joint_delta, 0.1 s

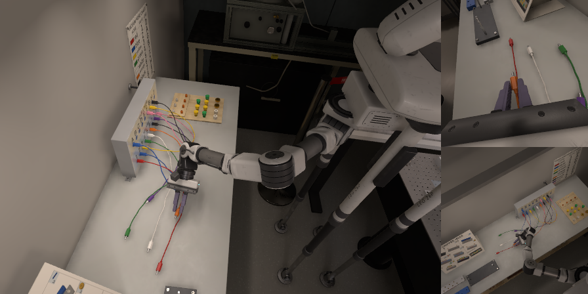R joints -52 100 118 96 119 90 -132, 771 250 877, 9 71 -70, 99 -12 0, 15. Torso joints 677. Base. Camera 645 717 1760, 0 -67 -74, -99 -9 9

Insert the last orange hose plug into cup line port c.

R513524486543518478537485
